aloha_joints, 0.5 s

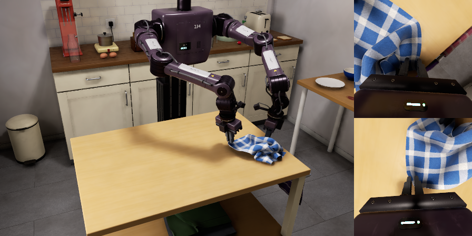R joints 77 10 -91 54 -73 5 26, 562 -10 860, -8 25 -96, 96 29 -1, 7. L joints 83 13 -113 42 -71 21 -23, 598 172 835, -11 -8 -99, -57 82 0, 20. Torso joints 759. Base. Camera 1533 -733 1597, -80 38 -47, 43 91 0
[1.451, 0.231, -1.980, 0.727, -1.234, 0.364, -0.408, 0.19, 1.340, 0.176, -1.585, 0.936, -1.276, 0.088, 0.452, 0.07, 0.759, 0.000, 0.000, 0.000]

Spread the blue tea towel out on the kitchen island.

[1.447, 0.233, -1.979, 0.731, -1.230, 0.360, -0.405, 0.13, 1.341, 0.174, -1.585, 0.933, -1.277, 0.089, 0.452, 0.01, 0.759, 0.000, 0.000, 0.000]
